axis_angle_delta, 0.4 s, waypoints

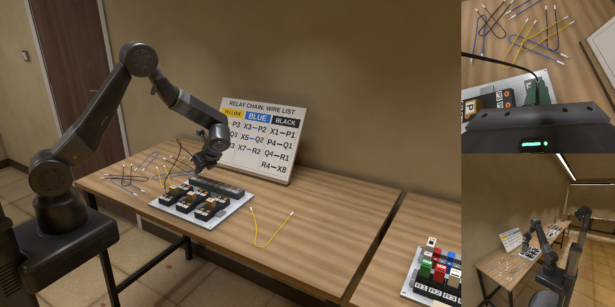R 551 -144 70, 12 63 -77, 98 -18 0, 5. Base. Camera -372 -1022 677, 73 56 -39, 59 -80 -5

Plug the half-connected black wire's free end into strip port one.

position: 0.0 0.0 -0.6; rotation: -0.58 0.82 -0.03 0.2; gripper: 0.0
base: 0.0 0.0 0.0
